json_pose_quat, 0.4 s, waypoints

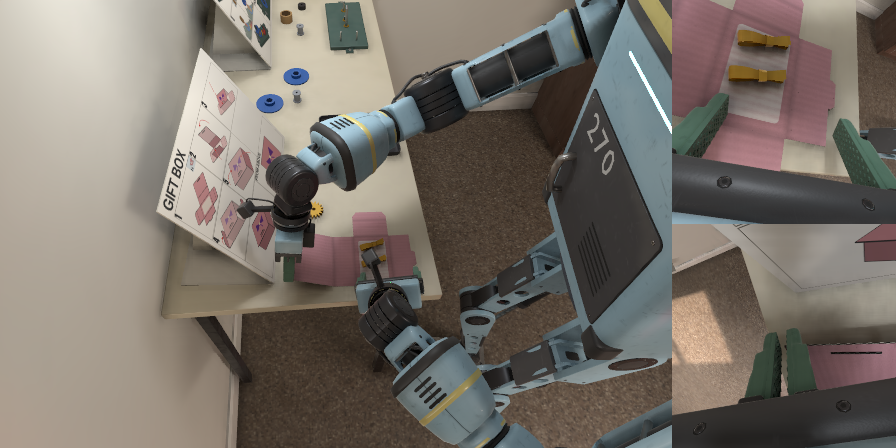R 544 11 833, 6 38 -93, 9 -93 -37, 7. L 344 -9 807, -9 -72 -68, -97 -8 22, 96. Base. Camera 434 380 1574, 3 -55 -83, -100 -6 1
{"right": {"position": [0.544, 0.011, 0.833], "rotation": [0.190, -0.980, -0.037, -0.037], "gripper": 0.007}, "left": {"position": [0.344, -0.009, 0.807], "rotation": [0.335, 0.702, -0.591, 0.215], "gripper": 0.096}, "base": [0.000, 0.000, 0.000]}

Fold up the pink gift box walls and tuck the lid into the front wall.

{"right": {"position": [0.551, 0.012, 0.834], "rotation": [0.193, -0.980, -0.035, -0.036], "gripper": 0.009}, "left": {"position": [0.341, -0.007, 0.798], "rotation": [0.297, 0.697, -0.605, 0.246], "gripper": 0.098}}
